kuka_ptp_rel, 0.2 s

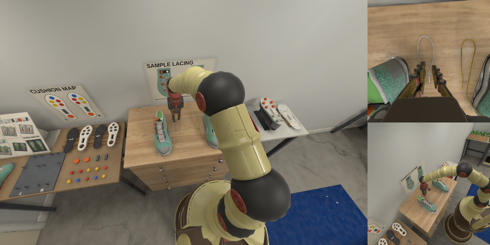R joints -14 10 43 77 0 50 14, 605 146 999, 0 0 -100, -1 -100 0, 18. Torso joints 255. Camera 46 189 1735, 57 -10 -82, -16 -99 1

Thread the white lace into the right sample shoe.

PTP_REL {A1 -0.18, A2 -0.43, A3 0.45, A4 0.67, A5 -0.03, A6 -0.62, A7 -0.06}
